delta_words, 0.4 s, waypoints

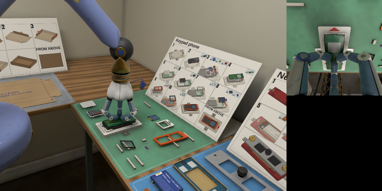R -55 439 701, 0 100 1, 5 1 -100, 15, tips 0 -17 132, 12 7 131, -12 7 131. Camera 1293, 3 44 90, 100 -7 0

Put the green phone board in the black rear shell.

R right 2 down 10 away 2 tipaway 0 open 3t500500501i502501502m498501501
